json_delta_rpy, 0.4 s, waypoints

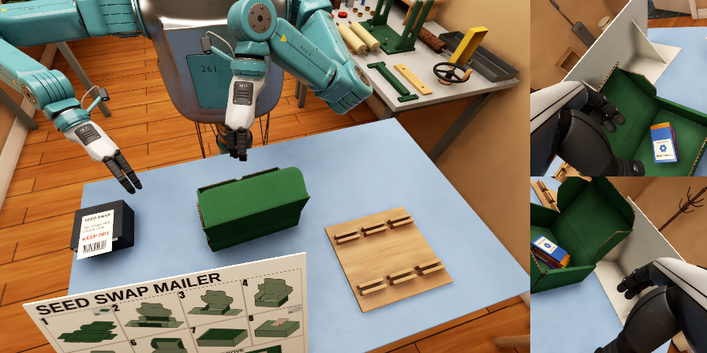R 453 -260 182, 17 12 -98, 80 56 21, 91, tips 15 -6 124, 21 99 125, 4 100 126. L 468 16 267, -10 -2 -99, -97 24 9, 51, tips 15 -14 124, 21 -80 125, 4 -80 125. Base. Camera 844 7 667, -56 9 -82, 16 99 0

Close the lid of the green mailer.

{"right": {"position": {"x": -0.1, "y": -0.2, "z": 0.2}, "thumb": {"thumb_x": 0.2, "thumb_y": 0.5, "thumb_z": -0.2}, "index": {"index_x": 0.0, "index_y": 0.1, "index_z": 0.0}, "middle": {"middle_x": 0.7, "middle_y": -0.6, "middle_z": -0.3}}, "left": {"position": {"x": 83.0, "y": 8.2, "z": 26.2}, "rotation": {"roll": 2.7, "pitch": 6.2, "yaw": 14.9}, "grip": 0.59, "thumb": {"thumb_x": 0.0, "thumb_y": 3.6, "thumb_z": -0.2}, "index": {"index_x": 0.0, "index_y": -2.5, "index_z": 0.0}, "middle": {"middle_x": 0.0, "middle_y": -3.3, "middle_z": -0.2}}, "base": {"forward": 0.1, "left": 0.0, "turn_left": 0.0}}
